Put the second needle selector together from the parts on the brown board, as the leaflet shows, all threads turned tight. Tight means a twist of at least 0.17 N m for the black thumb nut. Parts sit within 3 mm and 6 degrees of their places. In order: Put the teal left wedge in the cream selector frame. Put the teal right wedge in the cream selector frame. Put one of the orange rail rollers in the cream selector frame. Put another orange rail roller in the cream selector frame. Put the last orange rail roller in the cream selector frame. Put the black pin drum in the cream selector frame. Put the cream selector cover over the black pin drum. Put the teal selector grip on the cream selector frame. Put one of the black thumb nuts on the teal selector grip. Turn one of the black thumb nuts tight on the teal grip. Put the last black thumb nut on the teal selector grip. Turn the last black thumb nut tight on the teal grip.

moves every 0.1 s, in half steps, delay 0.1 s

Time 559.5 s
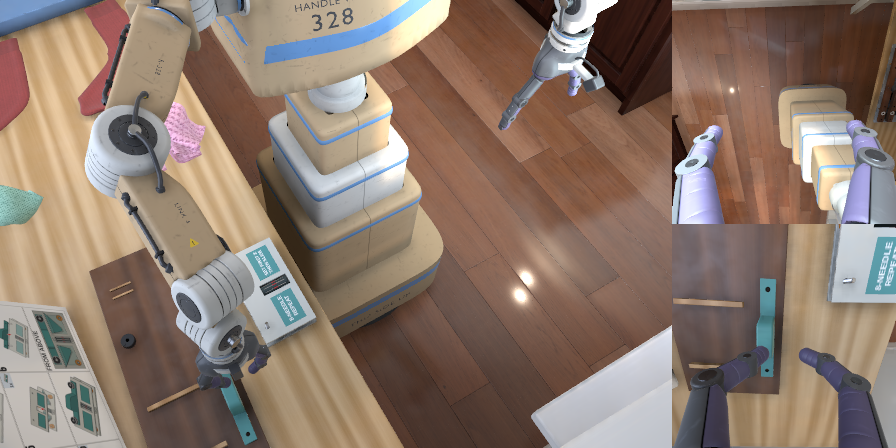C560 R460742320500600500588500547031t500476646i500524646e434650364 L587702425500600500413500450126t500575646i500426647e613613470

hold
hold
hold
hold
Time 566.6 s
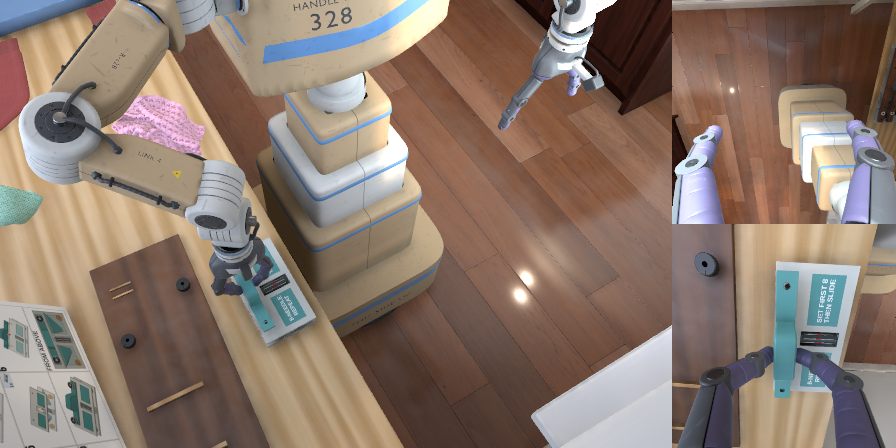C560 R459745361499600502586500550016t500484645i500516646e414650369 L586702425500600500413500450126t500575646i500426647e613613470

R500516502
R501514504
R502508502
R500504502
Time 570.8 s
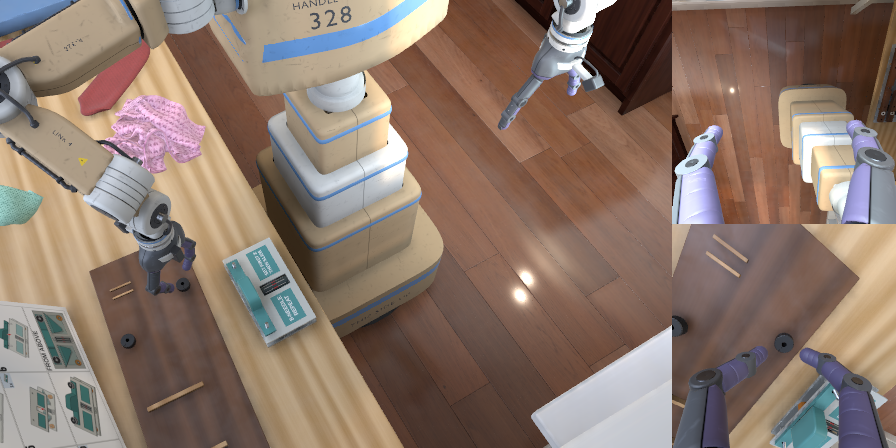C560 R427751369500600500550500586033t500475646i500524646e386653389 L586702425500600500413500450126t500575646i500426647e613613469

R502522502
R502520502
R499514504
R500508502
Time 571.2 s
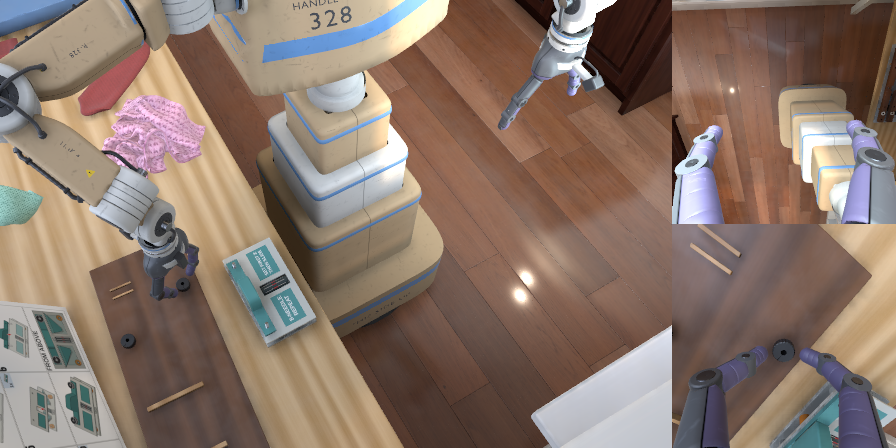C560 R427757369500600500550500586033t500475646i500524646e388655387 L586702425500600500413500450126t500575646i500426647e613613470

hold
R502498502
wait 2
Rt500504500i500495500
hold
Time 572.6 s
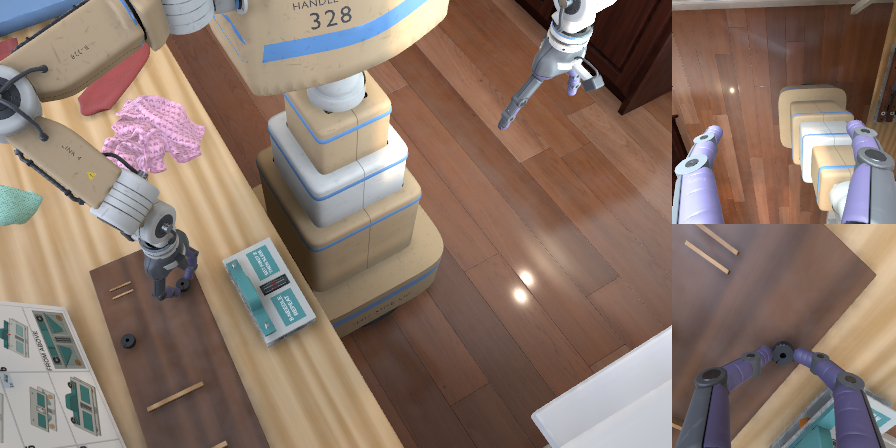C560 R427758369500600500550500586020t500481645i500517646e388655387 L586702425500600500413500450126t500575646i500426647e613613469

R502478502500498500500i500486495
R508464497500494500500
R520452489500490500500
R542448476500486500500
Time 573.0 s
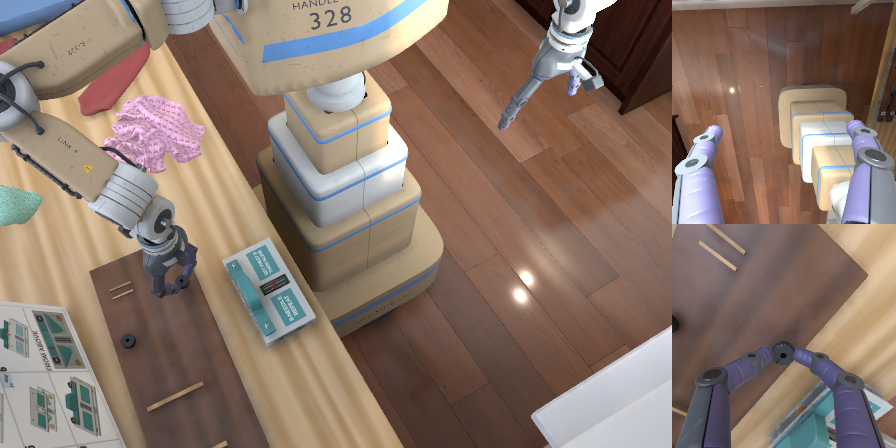C560 R428752368500600500548500588020t500481645i500517646e387654388 L586702425500600500413500450126t500575646i500426647e613613470

R560452462500484500500
R576458450500482500500
R586464445500478500500
R588470448500478500500
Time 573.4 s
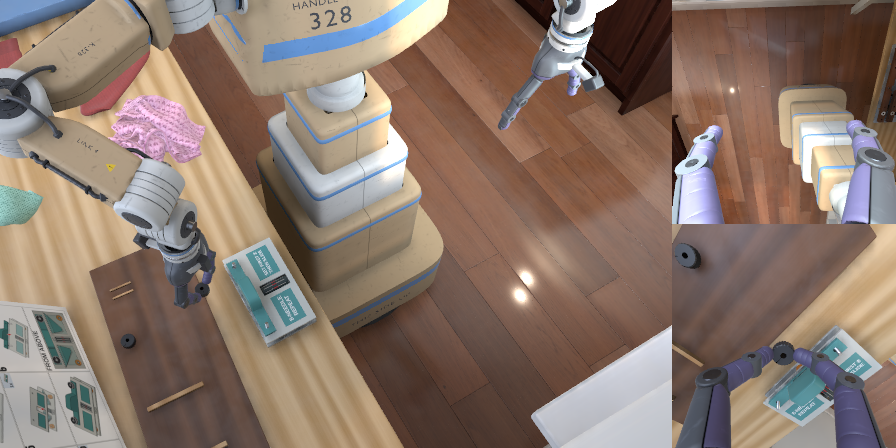C560 R445742357500600500534500594020t500481645i500517646e401650376 L587702425500600500413500450126t500575646i500426647e613613469

R592474450500478500500
R592484462500480500500
R588494476498482500500e588490466
R568512487498484500500
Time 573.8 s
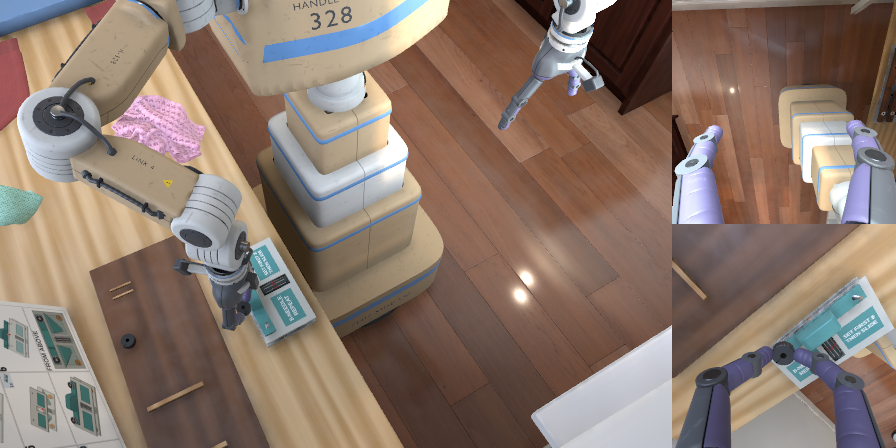C560 R462739348500600501521499598020t500481645i500517646e415648369 L587702425500600500413500450126t500575646i500426647e613613470

R545526494498488500500
R520530501498494500500
R504522503498496498500
hold
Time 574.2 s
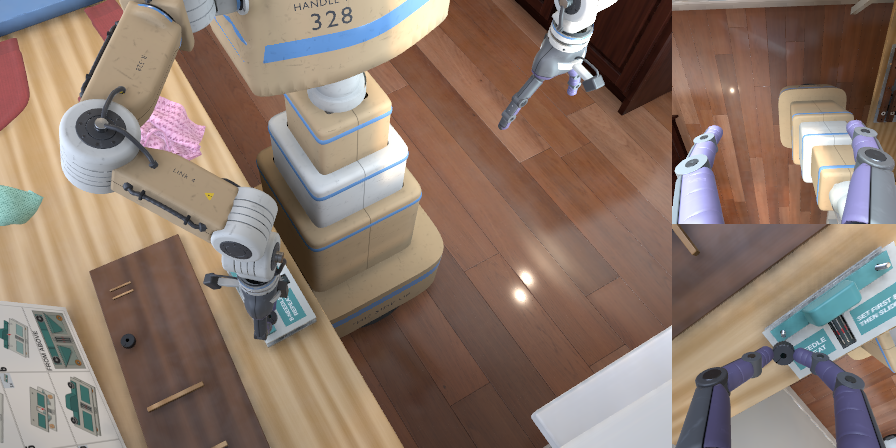C560 R470745347500600500513500599020t500481645i500517646e427649365 L587702425500600500413500450126t500575646i500426647e613613470

R500500502
hold
hold
R495504503500500502500
R489510505499500504500
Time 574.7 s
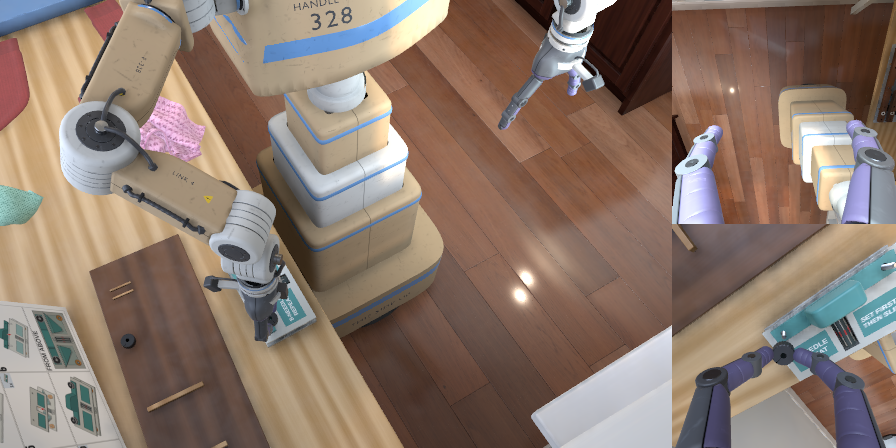C560 R470746346501600500512500599020t500481645i500517646e427651365 L587702425500600500413500450126t500575646i500426647e613613470

R489510505
R492506503
R495506503
R497508504
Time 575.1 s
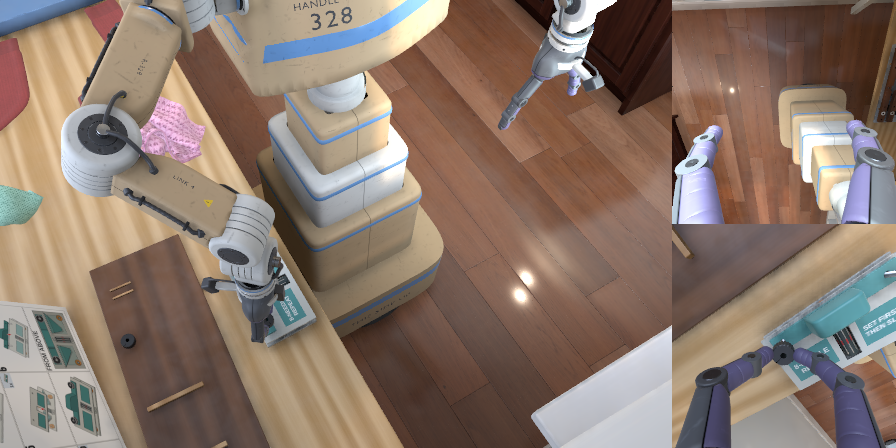C560 R468749347499600500512500599020t500481645i500517646e426652365 L587702425500600500413500450126t500575646i500426647e613613470

R499508504
R502508502
R502506502
R500504502
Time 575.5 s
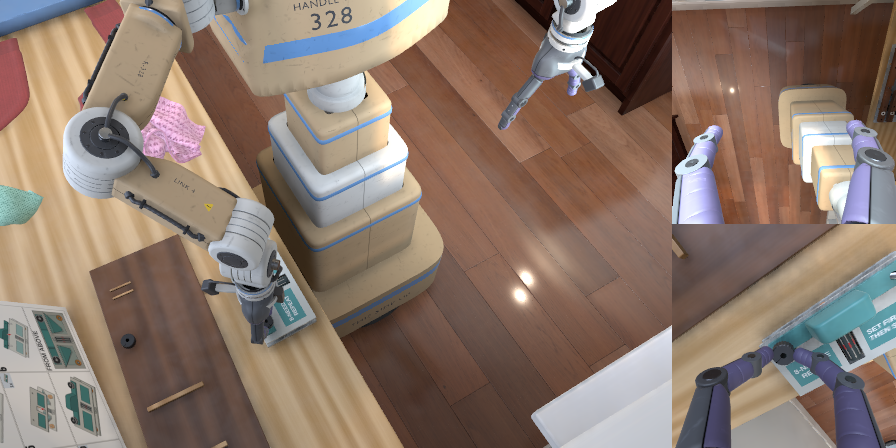C560 R468751347499600500512500599020t500481645i500517646e427653365 L587702425500600500413500450126t500575646i500426647e613613470

hold
hold
R500500502500548498500
R500500502500596498500
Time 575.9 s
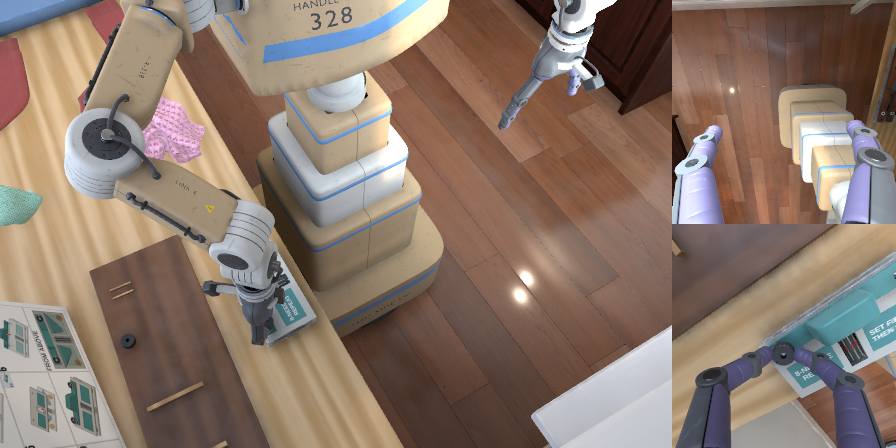C560 R468752347500600500525500597019t500481645i500517646e426654366 L587702425500600500413500450126t500575646i500426647e613613470

R500498502500614498500
R500498502500616500500e502512500
R500498502500616500500
R500500502500614500500
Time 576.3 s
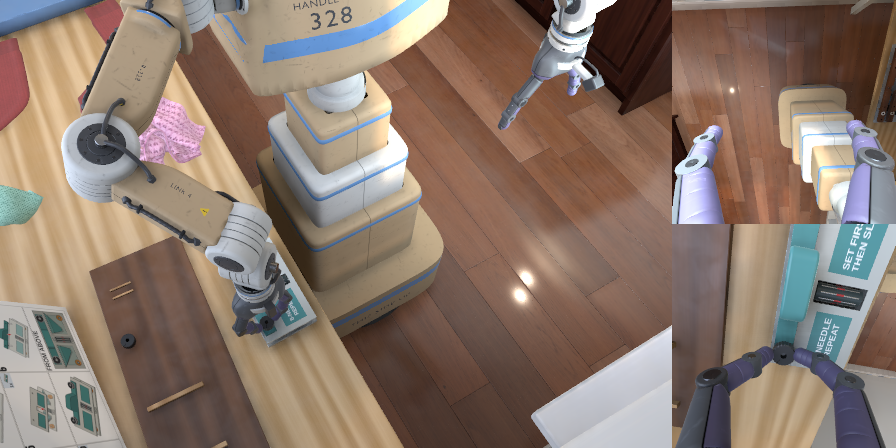C560 R468752347500600500590500544019t500481645i500517646e425657366 L587702425500600500413500450126t500575646i500426647e613613470

R500498502500614500500
R500498502500614500500
R500498502500614500500e502508500
R498498502500616500500
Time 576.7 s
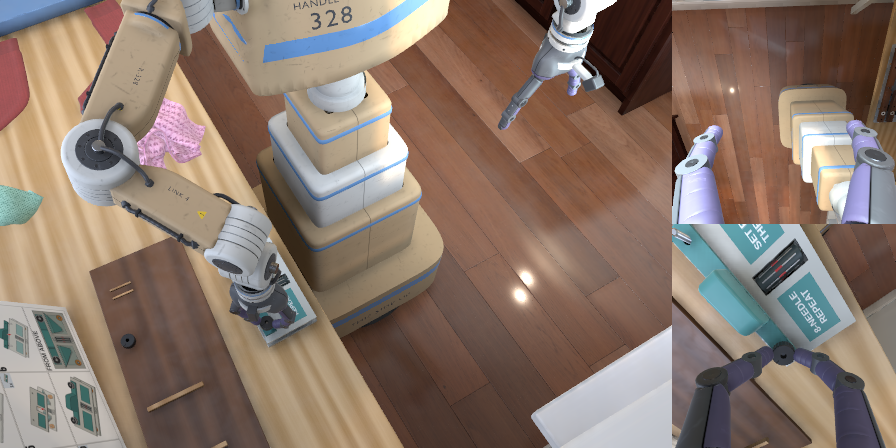C560 R468752347500600500592500460019t500481645i500517646e424660366 L587702425500600500413500450126t500575646i500426647e613613470

R500498502500612500500e508500497
R500498502500612500500
R500498502500612500500
R498498502500606500500
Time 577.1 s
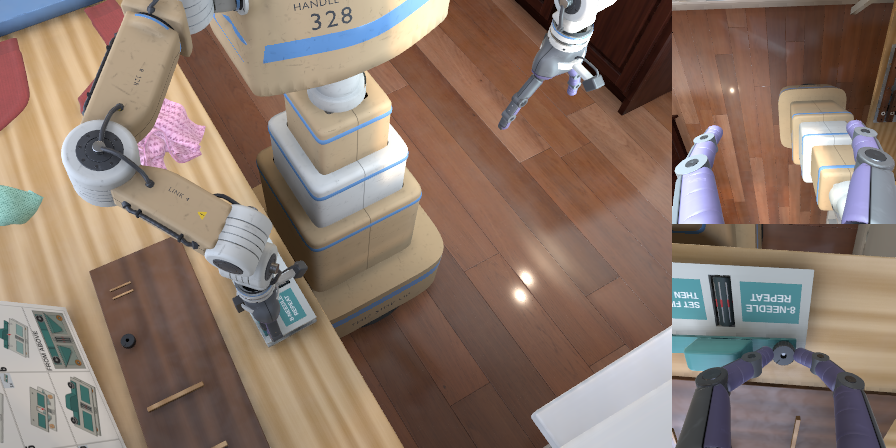C560 R468752347500600500531500405019t500481645i500517646e424661367 L587702425500600500413500450126t500575646i500426647e613613470

R498498502500568500500
hold
R499498504500504500500
hold
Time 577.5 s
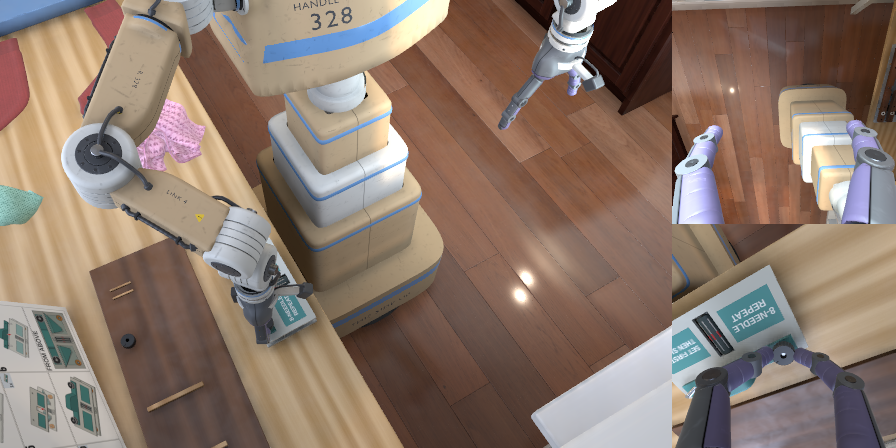C560 R468752347500600500501500400019t500481645i500517646e424662367 L587702425500600500413500450126t500575646i500426647e613613470

hold
R500496502t500507498i500489496
R500494502500492500500t500502499i500496499
R500488502500452500500t500499500i500501500e502484498
R502482502500408500500t500497500i500503500e507466495
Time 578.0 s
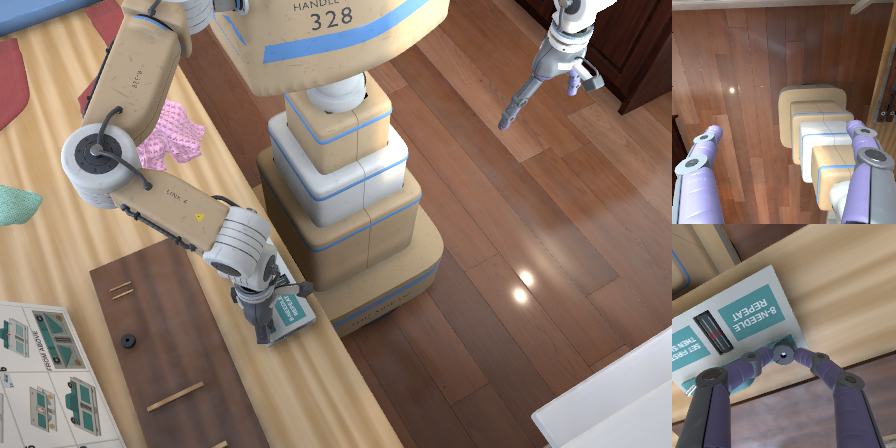C560 R468751347500600500516500401022t500480645i500518646e424661367 L587702425500600500413500450126t500575646i500426647e613613470

R502484502498386500500i500503500e507466495
R501492504500384500500i500504500e511480495
R499496504500384500500t500499500e508486497
R500496502500384500500t500499500i500502500
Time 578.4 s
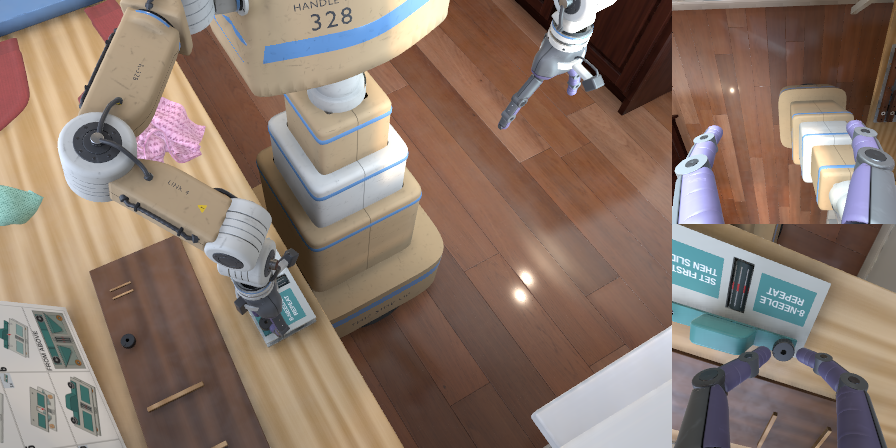C560 R468749347500600500580500440027t500478645i500521646e424656366 L587702425500600500413500450126t500575646i500426647e613613470

R502496502500386500500
R500498502500382500500
R500496502498384500500
R500496502498386500500
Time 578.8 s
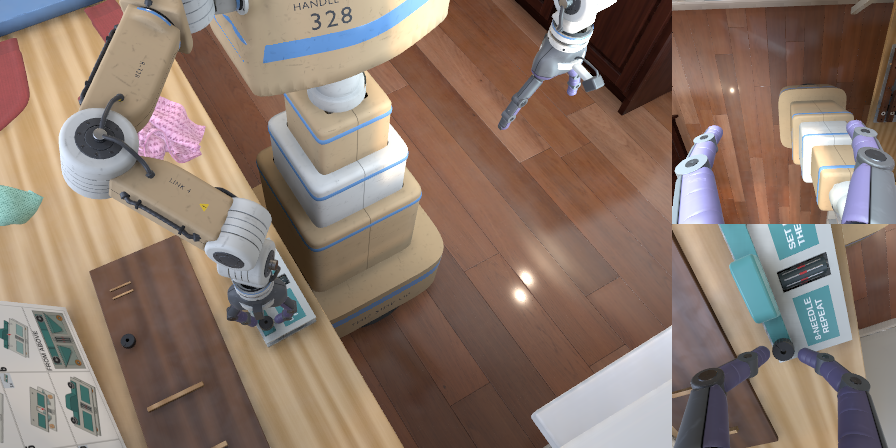C560 R468749347500600500598500522029t500477645i500522646e425654366 L587702425500600500413500450126t500575646i500426647e613613470

R499498504500384500500i500501500
R501496504500384500500t500499500
R499496504500384500500e512482498
R500496502500384500500
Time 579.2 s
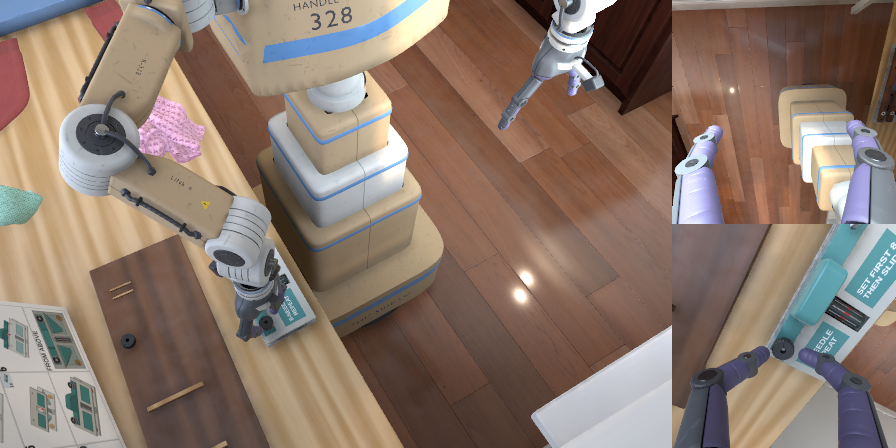C560 R468749347500600500535500594030t500476645i500523646e426650365 L587702425500600500413500450126t500575646i500426647e613613470

R500496502498384500500
R500498502498384500500
R500498502500382500500
R500496502500384500500e504500499 Le498502498
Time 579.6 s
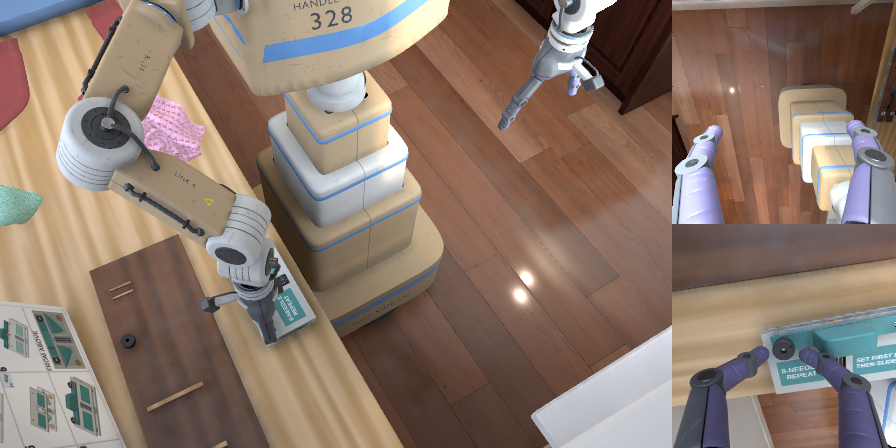C560 R468749347500600500460500592031t500476645i500523646e427648365 L587702425500600500413500450126t500575646i500426647e613613470

R500496502498386500500
R499496504498384500500e502502498
R500496502500384500500
R500498502500384500500e504506499
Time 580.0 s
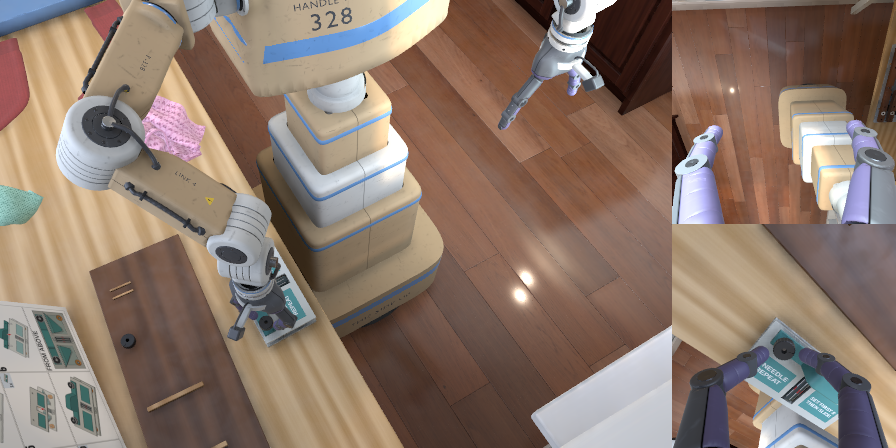C560 R468749347500600500404500528031t500476645i500523646e427648365 L586702425500600500413500450126t500575646i500426647e613613470

R502496502500384500500
R500498502500382500500e504502499 Le499502496
R500502502500386500500
R500506502500392500500
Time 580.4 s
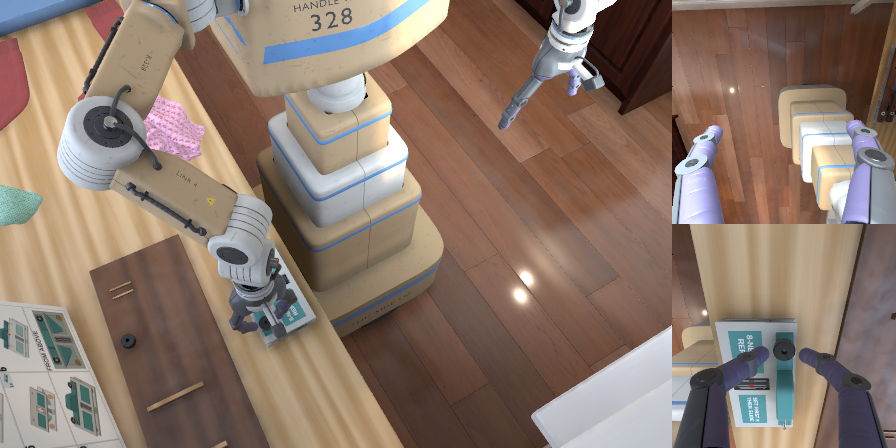C560 R468750347500600500417500445031t500476645i500523646e428648365 L587702425500600500413500450126t500575646i500426647e613613470

R500504502500432498500
R500500502500474498500
hold
R500496502
